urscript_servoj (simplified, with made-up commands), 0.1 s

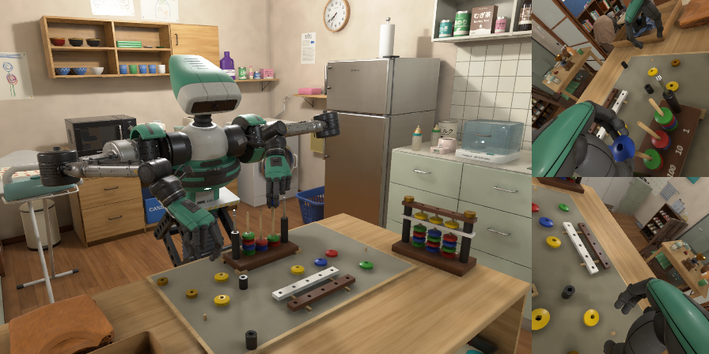R joints 110 71 -95 106 91 -56 5, 548 -259 147, 0 0 -100, 86 50 1, 46, tips 15 16 124, 23 77 125, 7 77 126, -10 41 66, -21 39 59. L joints 114 48 -91 127 76 -67 52, 436 30 180, -1 0 -100, -84 54 0, 31, tips 15 -23 124, 24 -67 126, 6 -70 125, -10 -43 56, -22 -42 51. Torso joints 207. Base. Camera 1298 -607 557, -78 56 -27, 59 81 -2
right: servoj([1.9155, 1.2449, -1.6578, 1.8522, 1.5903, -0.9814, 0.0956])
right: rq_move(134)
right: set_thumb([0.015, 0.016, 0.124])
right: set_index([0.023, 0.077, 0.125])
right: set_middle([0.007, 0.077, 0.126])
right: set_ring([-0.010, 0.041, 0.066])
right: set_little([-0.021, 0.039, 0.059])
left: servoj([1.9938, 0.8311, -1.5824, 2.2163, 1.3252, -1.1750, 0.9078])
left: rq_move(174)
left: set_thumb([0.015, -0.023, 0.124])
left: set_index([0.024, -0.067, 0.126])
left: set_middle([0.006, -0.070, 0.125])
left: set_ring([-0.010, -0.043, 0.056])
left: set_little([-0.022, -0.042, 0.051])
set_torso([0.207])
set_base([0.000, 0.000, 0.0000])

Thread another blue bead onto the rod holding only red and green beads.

right: rq_move(133)
right: set_thumb([0.014, 0.016, 0.124])
right: set_little([-0.022, 0.039, 0.060])
left: servoj([1.9609, 0.8339, -1.6050, 2.2275, 1.2732, -1.1543, 0.9244])
left: rq_move(213)
left: set_thumb([0.016, -0.037, 0.121])
left: set_index([0.023, -0.059, 0.124])
left: set_middle([0.006, -0.064, 0.123])
left: set_ring([-0.011, -0.043, 0.056])
left: set_little([-0.022, -0.041, 0.051])
set_base([0.000, 0.000, 0.0001])
